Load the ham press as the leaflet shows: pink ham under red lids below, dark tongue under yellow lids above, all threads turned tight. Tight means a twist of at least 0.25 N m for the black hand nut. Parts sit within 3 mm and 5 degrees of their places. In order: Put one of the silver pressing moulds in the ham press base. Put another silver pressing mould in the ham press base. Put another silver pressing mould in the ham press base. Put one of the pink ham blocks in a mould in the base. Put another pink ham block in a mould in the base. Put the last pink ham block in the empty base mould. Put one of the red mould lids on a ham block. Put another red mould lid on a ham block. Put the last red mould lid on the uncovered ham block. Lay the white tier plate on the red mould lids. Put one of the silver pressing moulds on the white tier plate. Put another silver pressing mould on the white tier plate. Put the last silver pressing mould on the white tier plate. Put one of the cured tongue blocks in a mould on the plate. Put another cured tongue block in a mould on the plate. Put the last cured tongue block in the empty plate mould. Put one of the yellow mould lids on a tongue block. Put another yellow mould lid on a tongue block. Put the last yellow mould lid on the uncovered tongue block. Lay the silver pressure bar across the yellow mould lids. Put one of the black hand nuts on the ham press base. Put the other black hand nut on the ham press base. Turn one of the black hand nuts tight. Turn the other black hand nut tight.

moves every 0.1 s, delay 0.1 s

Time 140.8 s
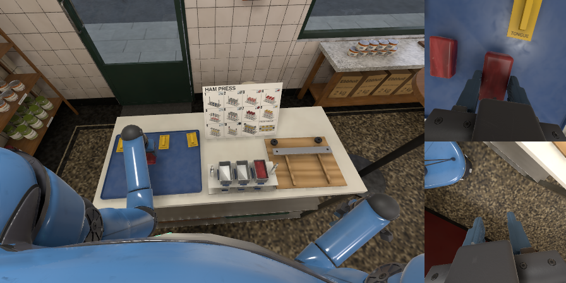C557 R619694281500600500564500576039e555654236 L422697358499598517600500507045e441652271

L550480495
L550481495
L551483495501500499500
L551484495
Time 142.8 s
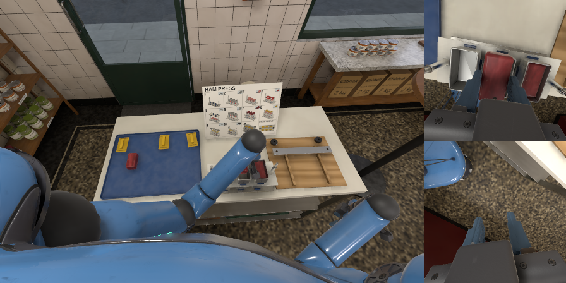C557 R618694281500600500564500576039e555654236 L528675335499598518600501505045e472647276

L504502496
hold
hold
hold
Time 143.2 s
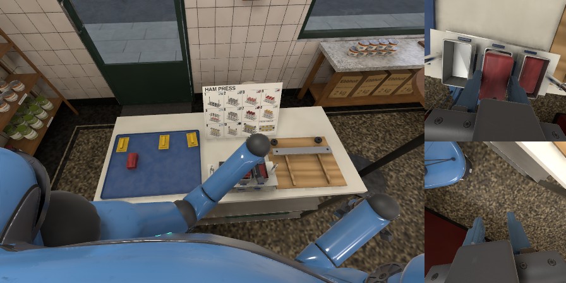C557 R619694281500600500564500576039e555654236 L531676332499598518600500505045e473647276

L500504499
L500510499
L500513500
L500514500
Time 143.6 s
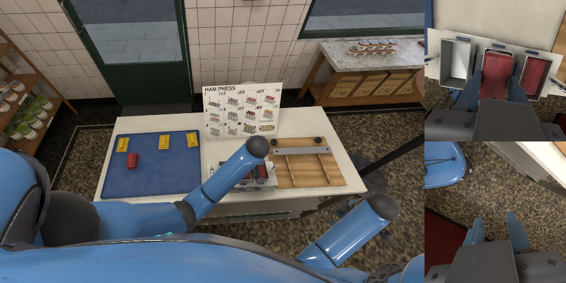C557 R619694281500600500564500576039e555654236 L531679332499598517600500505045e472647275

L499514499
L500512500
L500507500
L500503500
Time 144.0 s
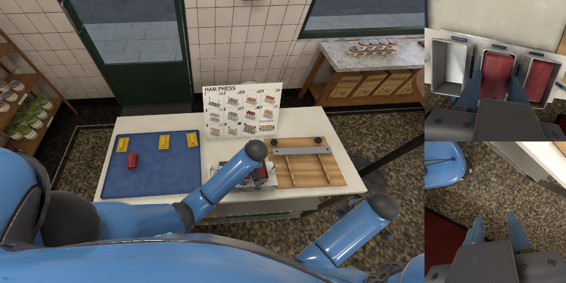C557 R619694281500600500564500576039e555654236 L531685332499598517600500505045e471648274

hold
hold
hold
L500499499500500500512
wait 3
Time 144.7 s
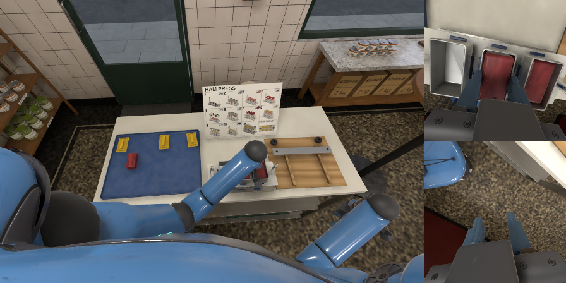C557 R619694281500600500564500576039e555654236 L531686332499598517600500505045e471648274

hold
hold
L498495501
L496485502
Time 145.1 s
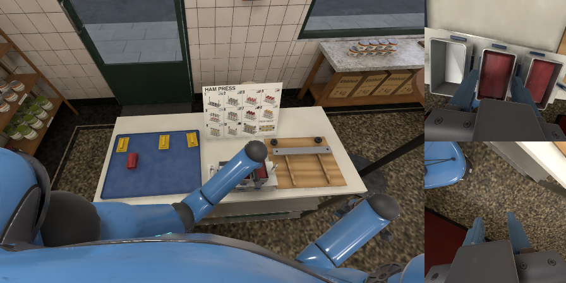C557 R619694281500600500564500576039e555654236 L531686332499598517600500505057e471648274

L489479506
L477479512
L464485516
L454493519500500501500
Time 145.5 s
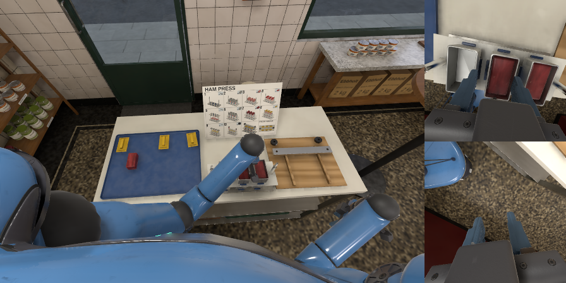C557 R618694281500600500564500576039e555654236 L525678335499598518600500505057e469648275

L449500517
L448504513
L448508510500500501500
L448511507
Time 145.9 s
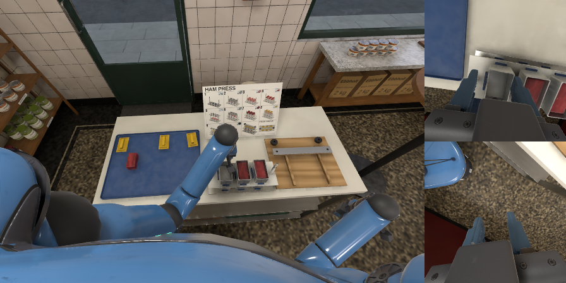C557 R619694281500600500564500576039e555654236 L504677342499598517600500505057e460650273

L448512505
L447513504
L447513504500499501500
L447513503499499501500
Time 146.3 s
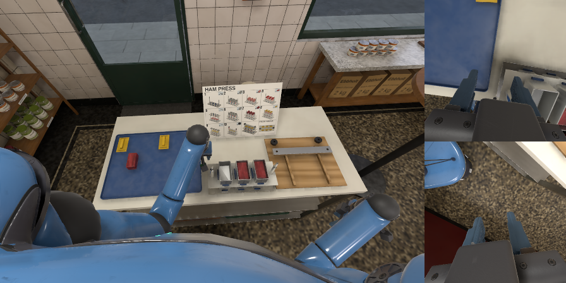C557 R619694281500600500564500576039e555654236 L480682345498599517600501505057e451653267

L447512503499500500500
L448511504499500500500
L448511505
L447511506500499500500
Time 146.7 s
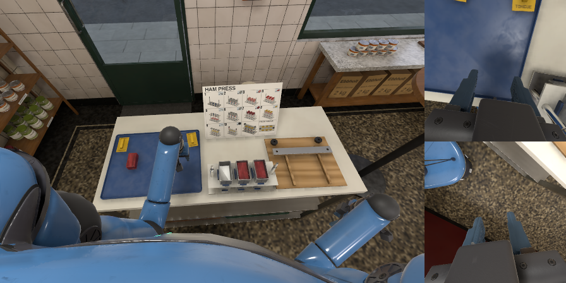C557 R619694281500600500564500576039e555654236 L457688347499599516600500505057e447653262

L447511507
L447512507502500500500
L448513508504500500500
L448514508504500501500
